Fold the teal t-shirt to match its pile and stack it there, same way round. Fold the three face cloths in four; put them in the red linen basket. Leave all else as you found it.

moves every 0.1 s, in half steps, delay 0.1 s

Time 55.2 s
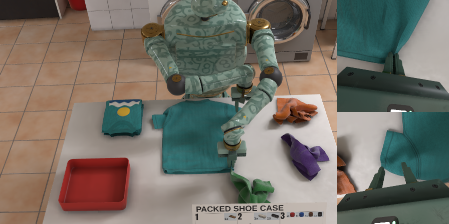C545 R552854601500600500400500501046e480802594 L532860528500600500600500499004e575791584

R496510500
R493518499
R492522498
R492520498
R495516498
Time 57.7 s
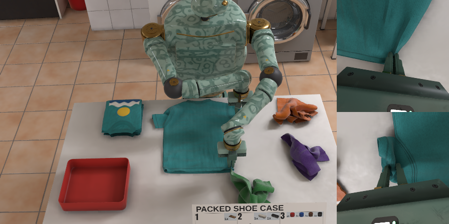C545 R548861601500600500400500501015e476806594 L532860528500600500600500499004e575791584

R496504500500500500496
hold
R497504499500500500497
R495504498
R496504500501500502497
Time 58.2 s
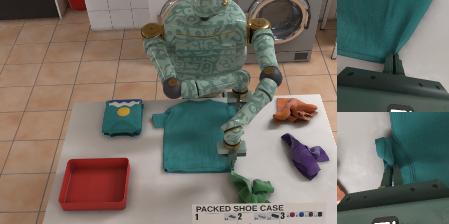C545 R547861601500600500400500501006e475806594 L532860528500600500600500499004e575791584

R496504500
R496504500500500500500
hold
R496504500
hold
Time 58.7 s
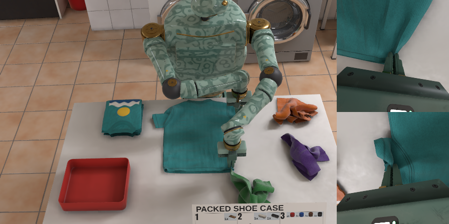C545 R547861601500600500400500501004e475806594 L532860528500600500600500499004e575791584

hold
hold
R493488499 L498500501
R486470499 L497492502496500498500
R484462500 L496486500494500497500
R483462503 L497482502495500498500e503478501
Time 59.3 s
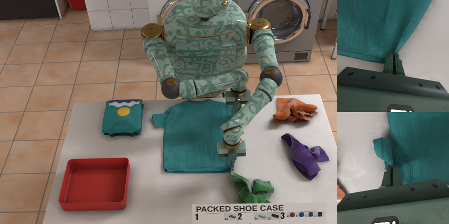C545 R545857600500600500400500501004e472803592 L531859528501600498600499499004e576790584

R482466501 L494484501495500498500e501480502
R479470500 L491486500495502498500
R478472501 L489488501495500498500
R476472502 L489486501494500497500
R473476501 L488488502494500497500
